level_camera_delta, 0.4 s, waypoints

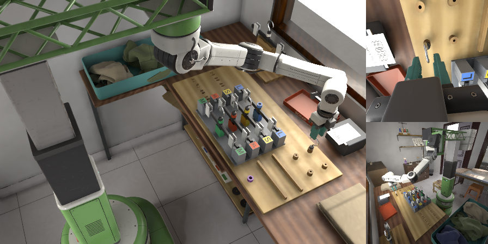R 510 1093 897, 0 100 -1, -89 0 -45, 26. Base. Camera 1223, -1 75 66, 100 2 0

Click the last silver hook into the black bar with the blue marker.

R500567502501501500492 B500500500
